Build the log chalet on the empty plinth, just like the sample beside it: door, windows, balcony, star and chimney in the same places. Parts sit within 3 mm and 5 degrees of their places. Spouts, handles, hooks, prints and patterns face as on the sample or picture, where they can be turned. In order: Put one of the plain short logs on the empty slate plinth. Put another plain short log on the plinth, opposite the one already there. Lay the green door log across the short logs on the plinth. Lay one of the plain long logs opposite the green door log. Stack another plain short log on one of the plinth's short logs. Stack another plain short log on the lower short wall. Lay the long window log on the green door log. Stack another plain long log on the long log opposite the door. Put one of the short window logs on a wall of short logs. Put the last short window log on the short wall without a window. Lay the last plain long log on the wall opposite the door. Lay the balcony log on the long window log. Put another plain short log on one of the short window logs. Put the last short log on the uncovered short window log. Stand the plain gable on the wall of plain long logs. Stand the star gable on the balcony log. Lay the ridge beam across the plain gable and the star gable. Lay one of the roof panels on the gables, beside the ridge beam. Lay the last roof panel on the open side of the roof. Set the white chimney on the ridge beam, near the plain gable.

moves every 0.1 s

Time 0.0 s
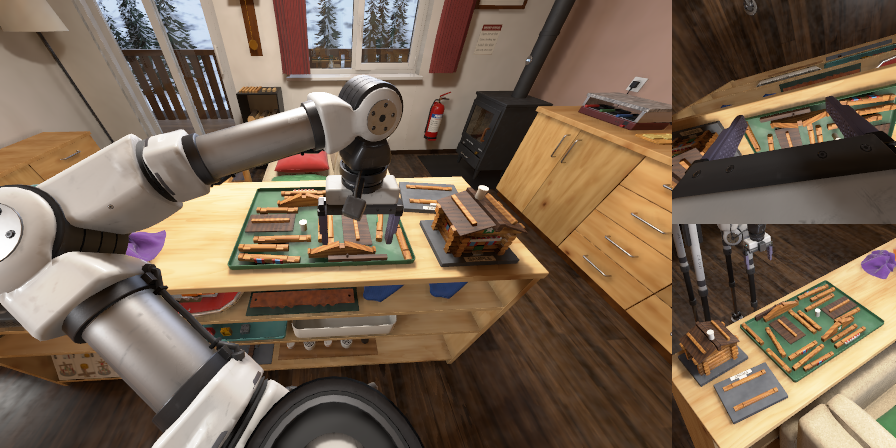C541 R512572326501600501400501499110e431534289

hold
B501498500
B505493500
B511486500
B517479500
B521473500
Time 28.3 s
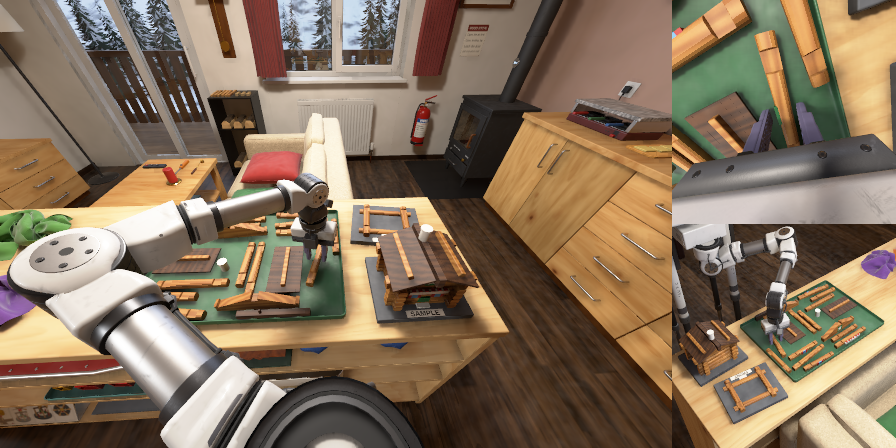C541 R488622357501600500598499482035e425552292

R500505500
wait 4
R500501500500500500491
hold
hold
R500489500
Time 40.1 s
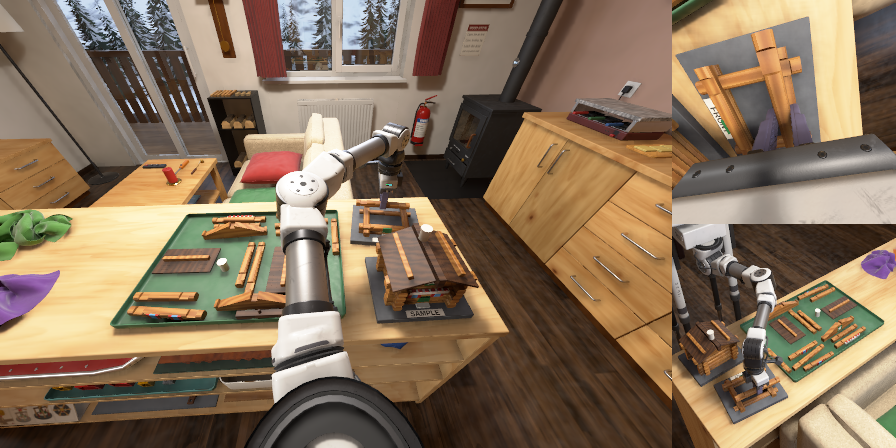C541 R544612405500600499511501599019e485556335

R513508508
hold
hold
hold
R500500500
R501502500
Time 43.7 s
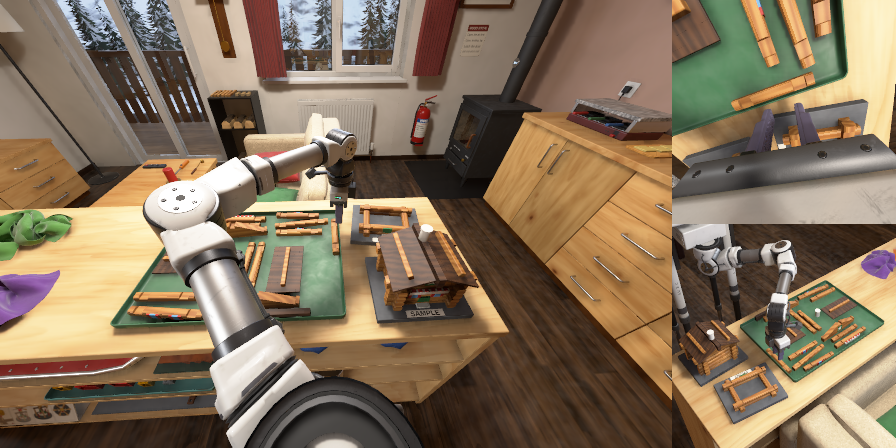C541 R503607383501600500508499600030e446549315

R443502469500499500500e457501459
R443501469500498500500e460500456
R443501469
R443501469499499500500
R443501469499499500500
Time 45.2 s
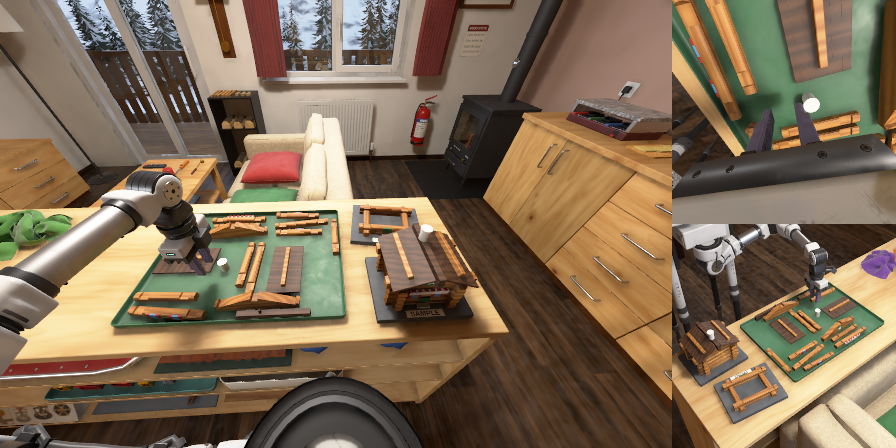C541 R416609338500600501501499600030e412554248

R444504470
R447505471500499500500
R459509478
R472511485
R486508493
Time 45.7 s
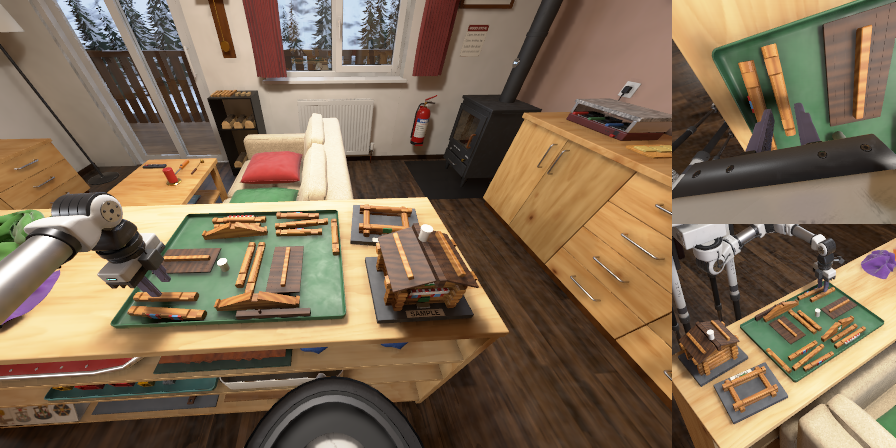C541 R395613327500600501500499600030e412557238

hold
hold
hold
R500508500
R500515501499500501500
R500520501
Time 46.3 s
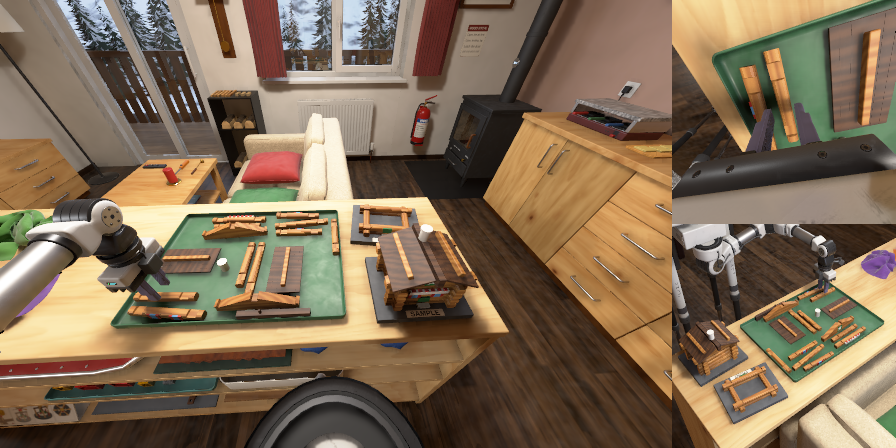C541 R394616327500600501500499600030e412559237

R500518501
R500516500
R500513500500500500481
R500509500
R500505500
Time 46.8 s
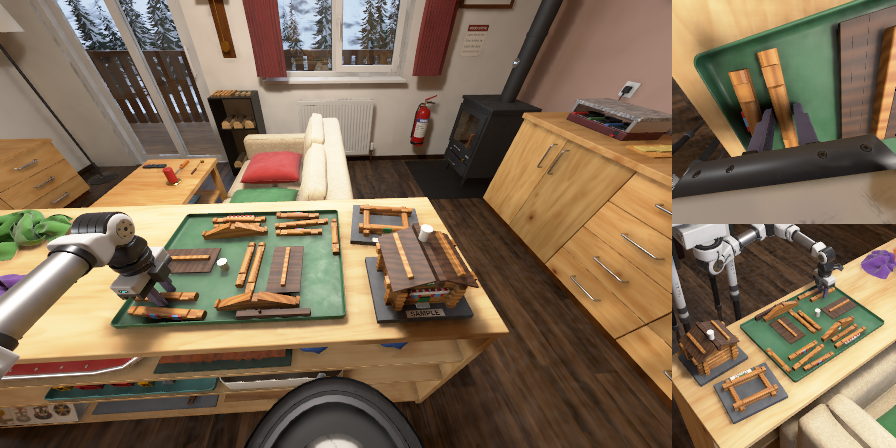C541 R394623327499600500500500600028e411562238

hold
hold
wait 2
R501490500
R504478502
R518470510500502500500
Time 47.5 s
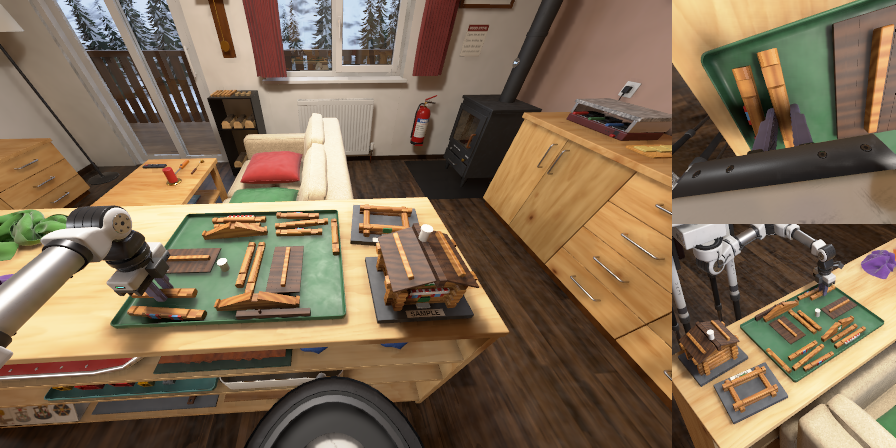C541 R395618328499600500500500600019e411560238

R536472519500505499500e501488513
R549480526500511500500e500492521
R554488528500517500500
R555493529500521500500
R555495529500522499500
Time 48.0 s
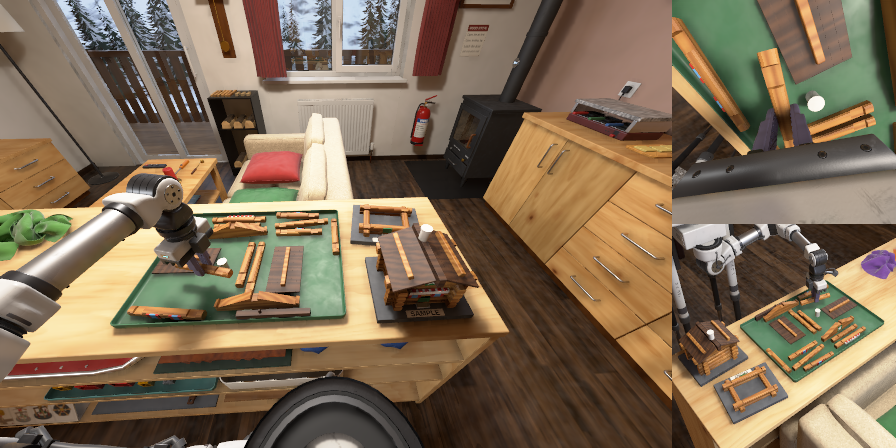C541 R420610340499600500525500597019e412555248

R555495530500522499500
R556496530500523499500
R556495530500523500500
R555495529500523500500
R555495529500522500500
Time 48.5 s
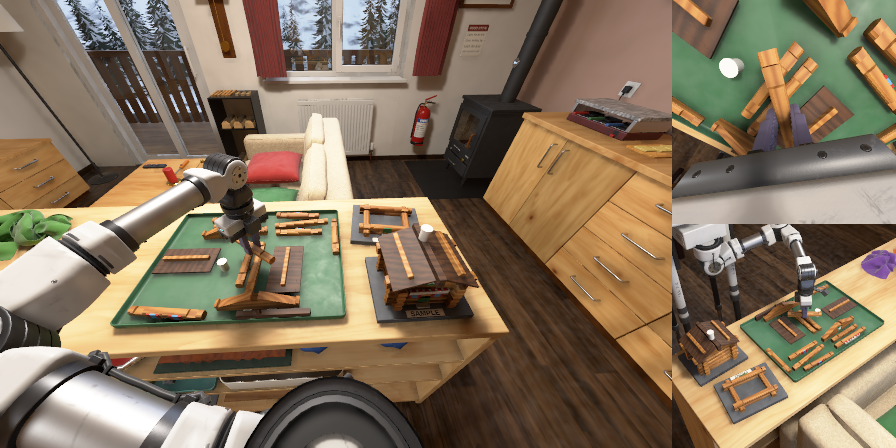C541 R446608354499600500557500582019e415554268

R555496529500522499500
R555496529500522499500
R555496529500523500500
R555495530500523500500
R556495530500523500500e527503547
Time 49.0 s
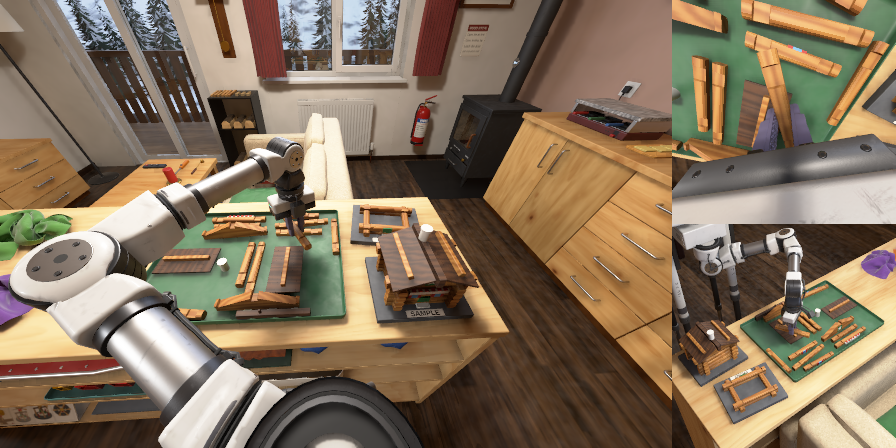C541 R477606369500600500586500550019e425553292

R555495530501522499500
R555496529501522499500
R555496529500522500500
R556496529500523500500
R556496530501523500500
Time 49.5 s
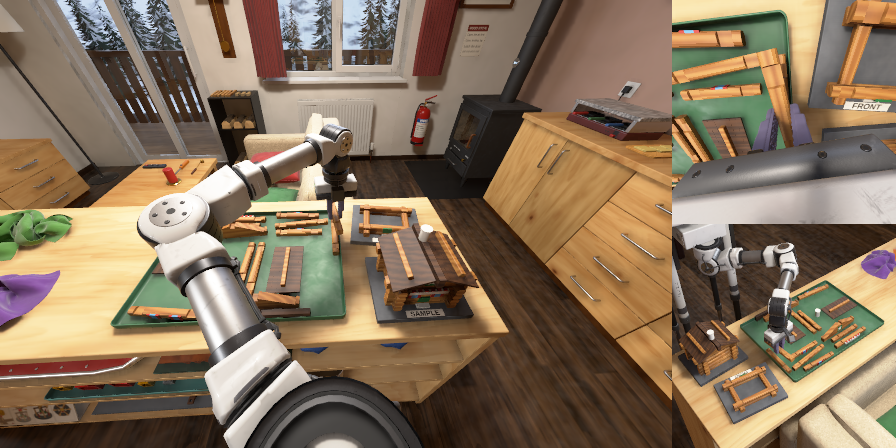C541 R505604383500600499599500513019e443554314

R555497530501522500500
R554503529501518500500
R550510526500513500500
R536517519500507500500
R520519512
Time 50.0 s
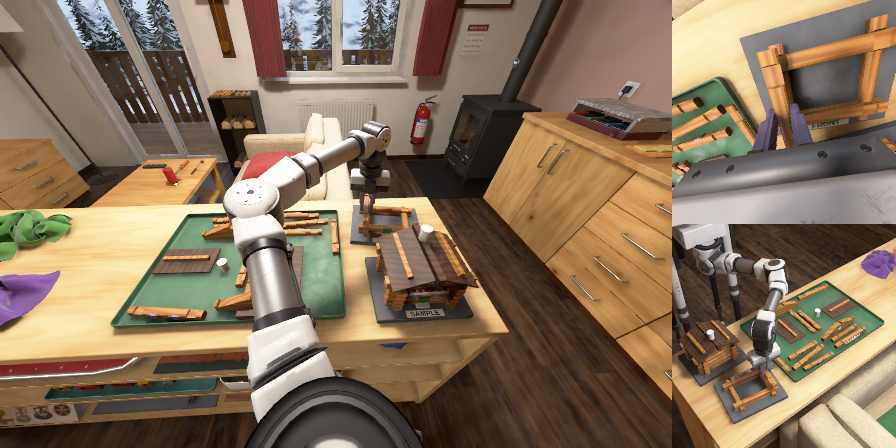C541 R528608395500600499599500489019e466557329

R507514505501500499500
R502506501
hold
hold
R500500500
R500502500
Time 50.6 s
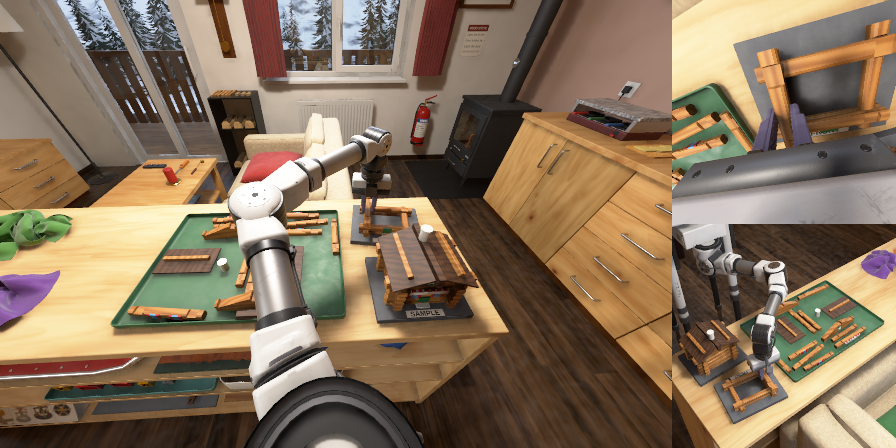C541 R529610396501600500599499489019e467559330

R500506499500501500500
R500509499
R499510499
R500509500
R500508500
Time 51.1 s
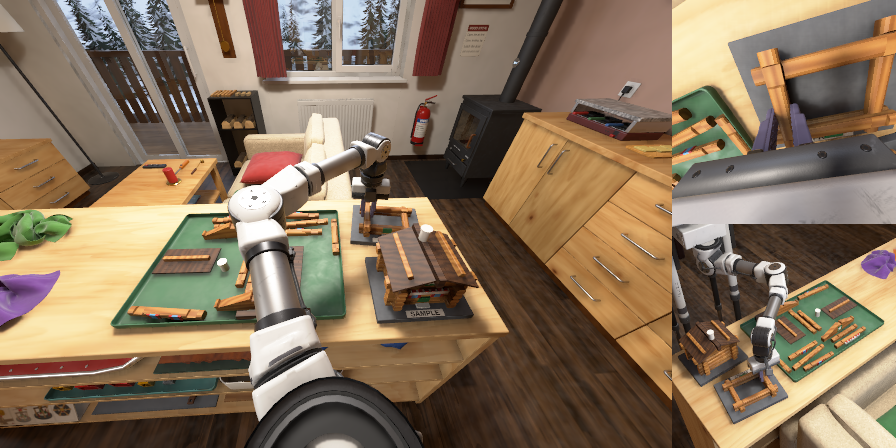C541 R529615396501600500599499489019e466560330

R500505500
hold
hold
R500502500500500500514
hold
hold
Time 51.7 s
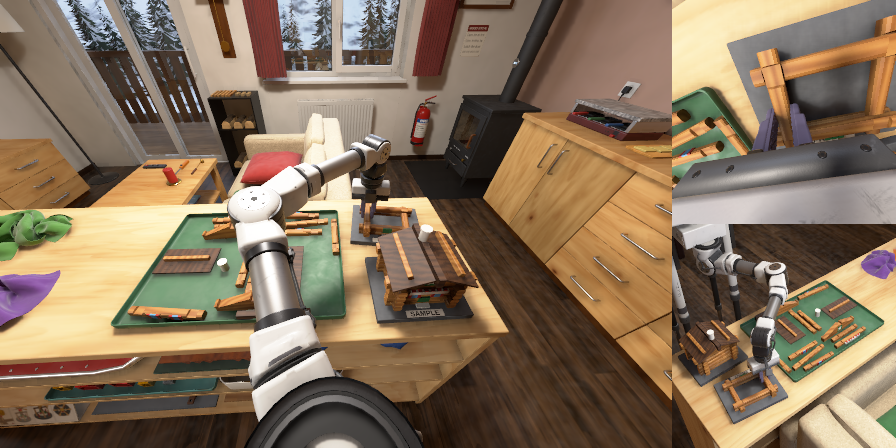C541 R529615396501600501599499488019e466561330

hold
hold
hold
R500493500
R500484500
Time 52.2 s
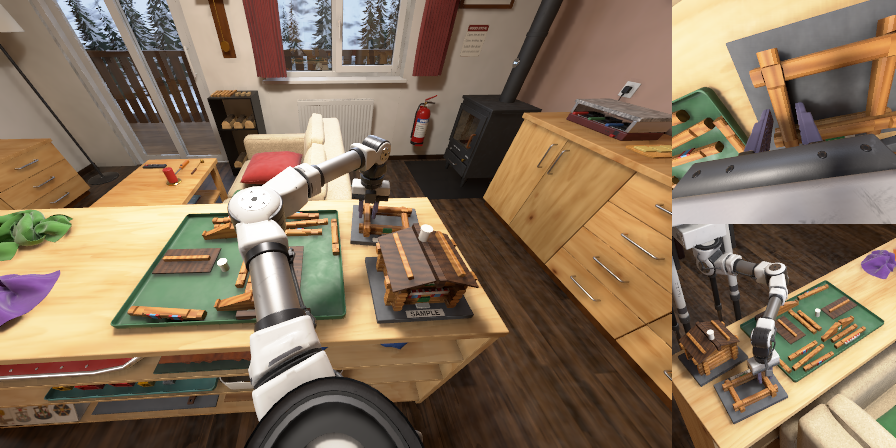C541 R529615396501600501599499488033e466561330

R494474496500499500500
R483470490500498500500
R469477483500496500467
R458493476499493500500
R454508473499492500500
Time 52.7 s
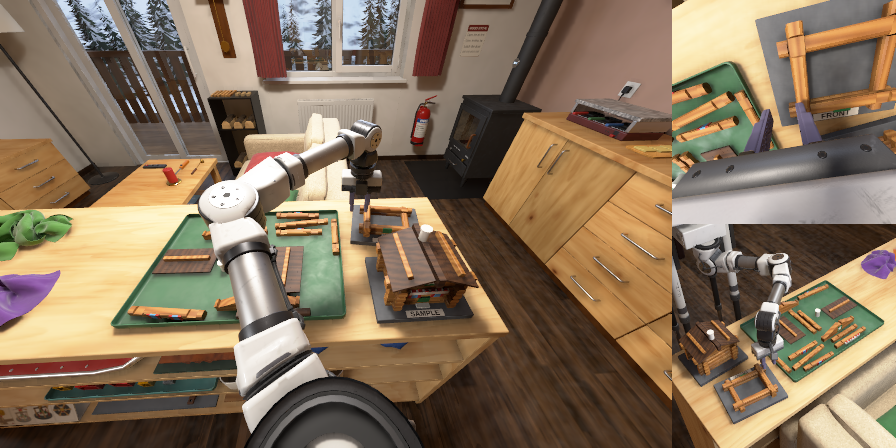C541 R518605390501600501600499494032e456555324

R455517472499491500500e457508472
R463519477499493500500e465513476
R474519484500495500500e476510482
R486515492e487507490
R494508496
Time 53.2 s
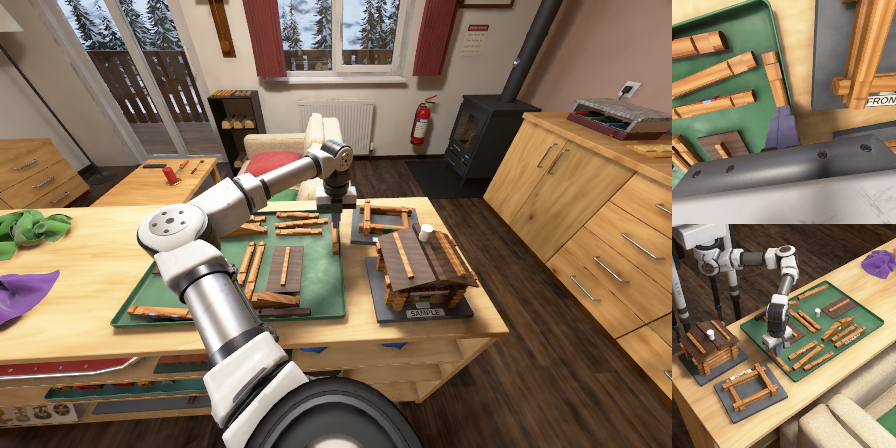C541 R502613380501600501600499504000e440559313

hold
hold
hold
R500507501
R499515501499499500500
R499518501
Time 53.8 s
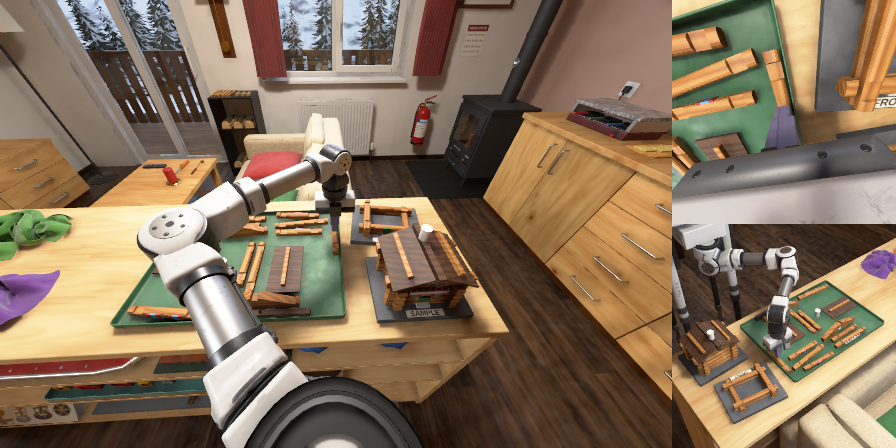C541 R501616380501600500600499505000e440560313

R500514500500500500500
R501508500
R500504499
R497502495
R495502490
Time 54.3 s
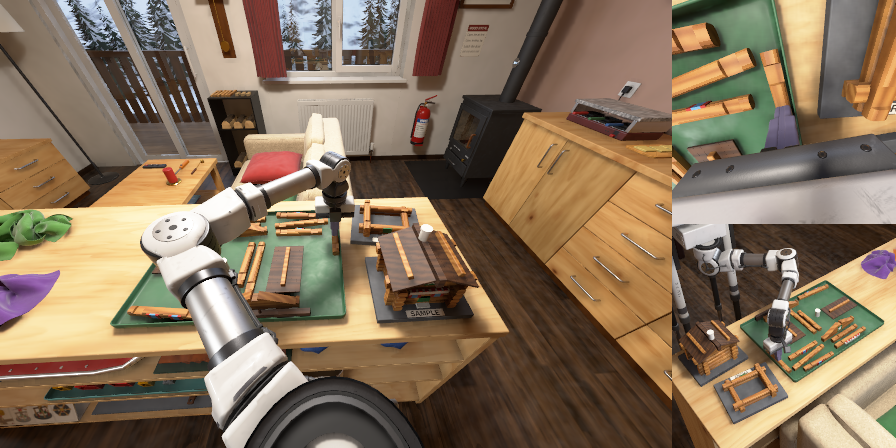C541 R501620380501600500600499505000e439562313

R494502487
R494502486
R494502486
R495502487
R497502492
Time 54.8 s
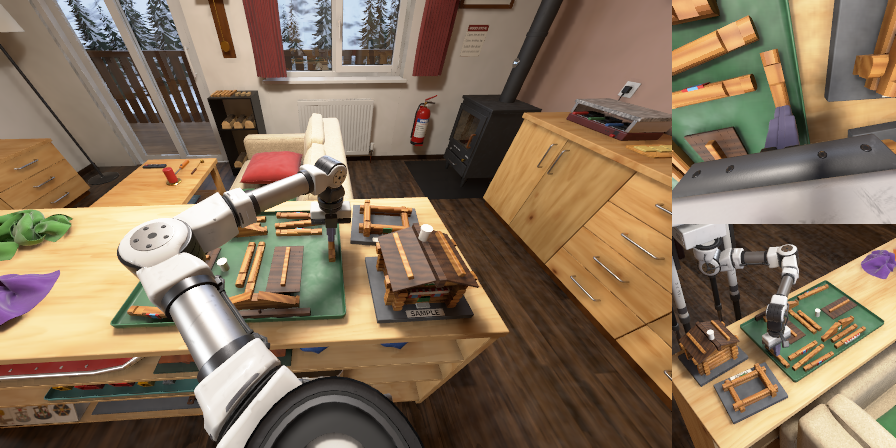C541 R498620373501600501600499505000e435562308

R498501496
R499497499
R500492500499500500527
R500485501
R500481501500500500500
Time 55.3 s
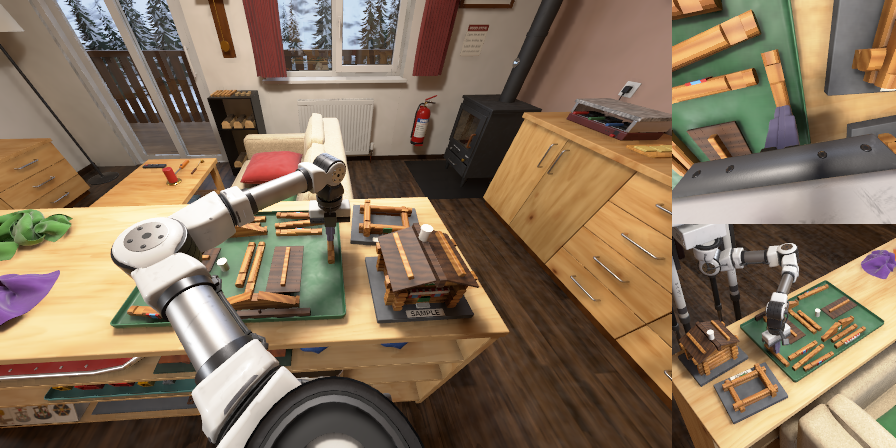C541 R498617372501600500600499505000e434560307

R500486500
hold
hold
hold
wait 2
R500507500
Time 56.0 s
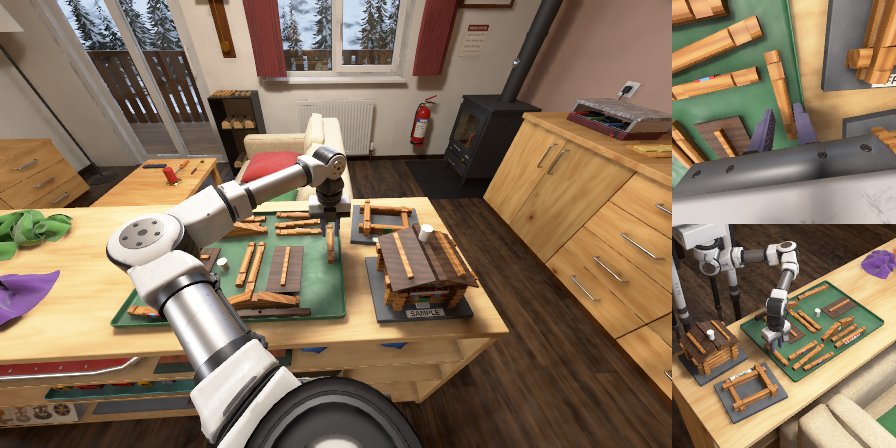C541 R498613372501600500600499505027e434558307

R500514500
R500519499
R500519499
R500517500
R500513500501500500484
